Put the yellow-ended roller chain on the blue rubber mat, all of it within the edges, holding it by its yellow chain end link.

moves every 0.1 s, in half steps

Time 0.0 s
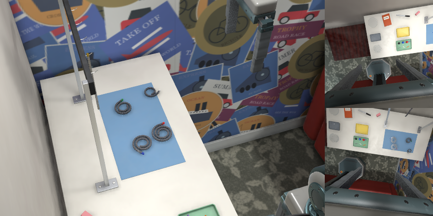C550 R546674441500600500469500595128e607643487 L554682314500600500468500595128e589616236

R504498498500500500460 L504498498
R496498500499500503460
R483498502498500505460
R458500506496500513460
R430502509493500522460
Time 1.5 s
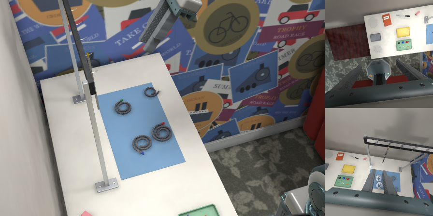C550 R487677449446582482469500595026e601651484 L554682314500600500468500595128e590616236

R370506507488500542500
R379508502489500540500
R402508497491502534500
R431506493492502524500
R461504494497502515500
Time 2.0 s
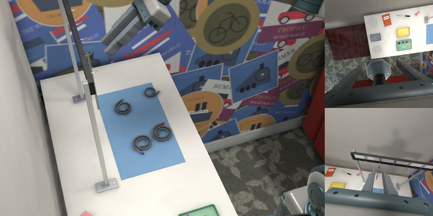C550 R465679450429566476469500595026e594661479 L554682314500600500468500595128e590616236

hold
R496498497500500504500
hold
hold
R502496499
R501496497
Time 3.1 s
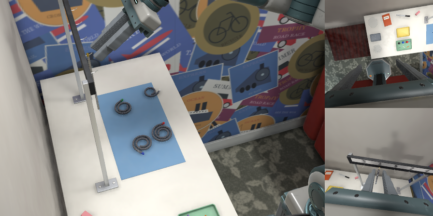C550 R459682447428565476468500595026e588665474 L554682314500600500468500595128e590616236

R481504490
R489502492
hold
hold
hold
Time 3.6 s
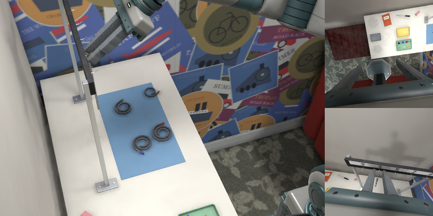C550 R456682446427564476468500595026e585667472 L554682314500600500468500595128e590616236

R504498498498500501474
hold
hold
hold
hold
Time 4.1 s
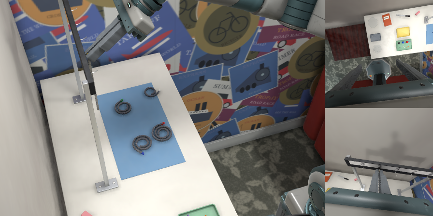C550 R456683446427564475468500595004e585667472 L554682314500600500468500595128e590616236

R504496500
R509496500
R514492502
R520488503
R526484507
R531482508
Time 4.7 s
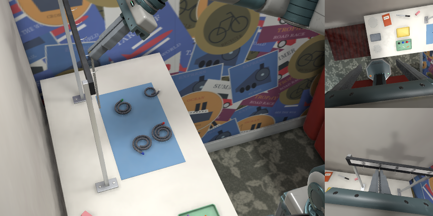C550 R458682447427564476469500595004e587666474 L554682314500600500468500595128e590616236

R533484507
R531486507
R522492504
R514494502
hold
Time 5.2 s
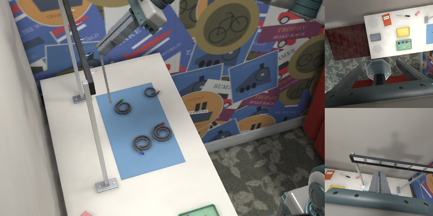C550 R463680448427564476469500595004e592663478 L555682314500600500468500595128e590616236

hold
hold
hold
R506494499
R508492498
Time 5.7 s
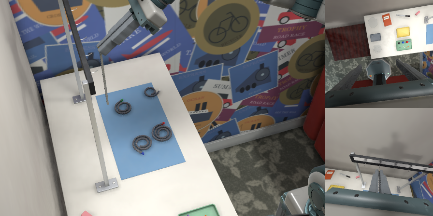C550 R463680448427564475468501595004e592663478 L554682314500600500468500595128e590616236

hold
R506494499
hold
hold
R507502501500502500500
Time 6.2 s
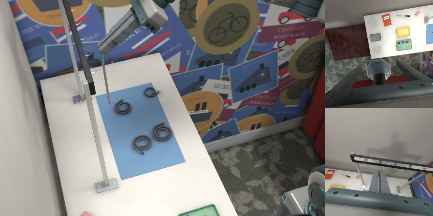C550 R463679448427564475468501595004e593662478 L554682314500600500468500595128e590616236

R510510502502504499500e504498503
R515524503501506497500e508492507
R518538504502508495500e511494508
R518560504500512491500e509506504
R516576505499516489500
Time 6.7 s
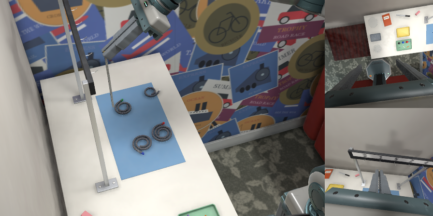C550 R465685449428566479473501596004e596661480 L555682314500600500468500595128e590616236

R513598504500518487500
R511612503502522486500
R508622503501524484500
R507626505502524483500
R505624509501524484500
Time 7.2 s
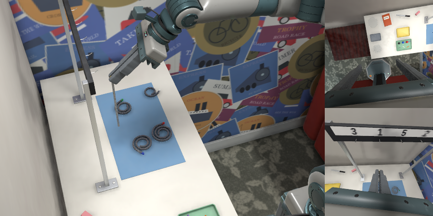C550 R467709450433574490488503599004e595667478 L554682314500600500468500595128e590616236

R506620515501524484500
R509612522501524484500
R514602531502522486500
R520590543502522486500
R526580554502520486500
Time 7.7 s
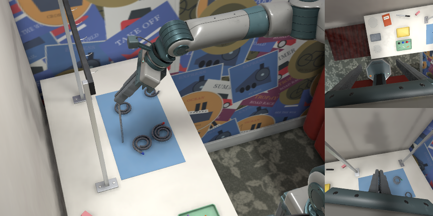C550 R468733456441581500505503600004e592677474 L554682314500600500468500595128e590616236

R529574559502520486500
R530570561500520487500
R529568559501520488500
R529566559501520488500
R529566559502518487500
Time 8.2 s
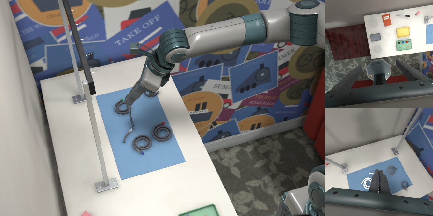C550 R474748469450586508520502598004e592680473 L554682314500600500468500595128e590616236

R528564558502518487500
R527564556501518488500
R527562556501518488500
R524560555501518488500
R525558552501516488500
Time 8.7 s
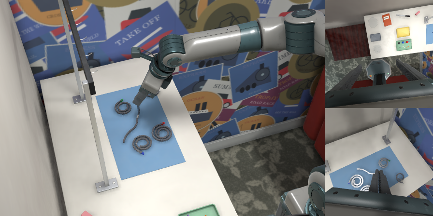C550 R479763481459590514532500595004e590685469 L554682314500600500468500595128e590616236

R525556552502516490500
R524556551502516490500
R521550545502514490500
R519542537503512492500
R518530529502510495500
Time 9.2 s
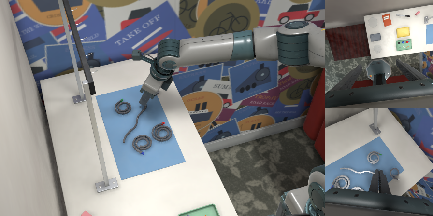C550 R483774491468593518542497591004e586690464 L554682314500600500468500595128e590616236

R513520520503508496500
R508510511501504497500
hold
hold
hold
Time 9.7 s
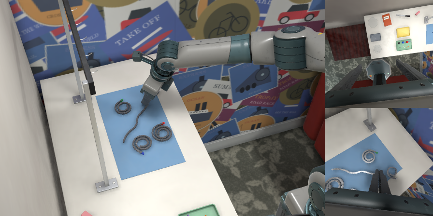C550 R484778494470594519544495590004e584691461 L554682314500600500468500595128e590616236

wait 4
R503494496
hold
hold
hold
R504496498500500500513
hold
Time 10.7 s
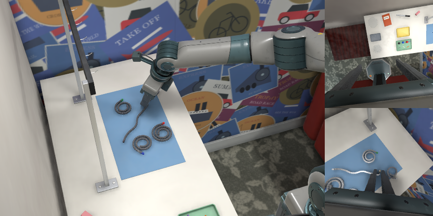C550 R484777494471594519544495590017e584691461 L554682314500600500468500595128e590616236

hold
hold
R504494498
R504484500
R506470499
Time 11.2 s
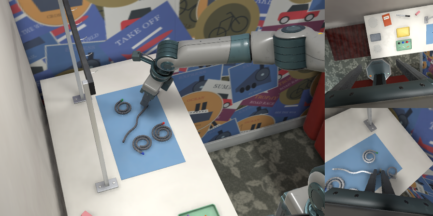C550 R484777494471594519544495590017e584691462 L554682314500600500468500595128e590616236

R510444502
R515418503
R523396506e530444550
R531386508e536434556
R537394510
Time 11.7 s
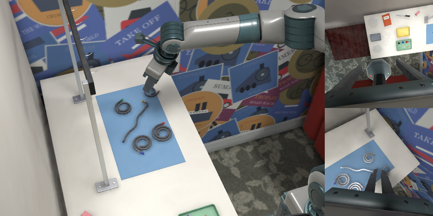C550 R487759495470593520544495589017e590682471 L554682314500600500468500595128e590616236

R539412509
R531444507
R518470504
hold
R504494498
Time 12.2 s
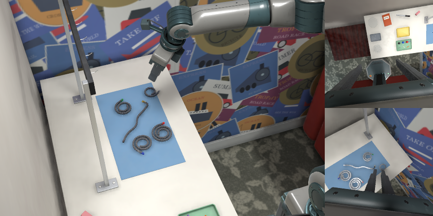C550 R492750496471594519544495590017e596673477 L554682314500600500468500595128e590616236

hold
hold
hold
hold
hold
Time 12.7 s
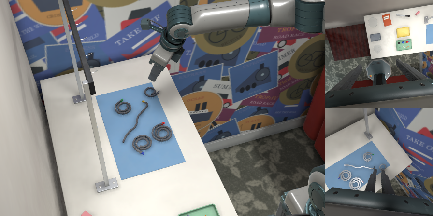C550 R492750496471594519544496590017e596673477 L554682314500600500468500595128e590616236

hold
hold
hold
hold
hold
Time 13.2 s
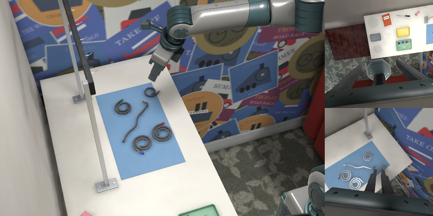C550 R492750496471594519544495590017e596673477 L554682314500600500468500595128e590616236

done
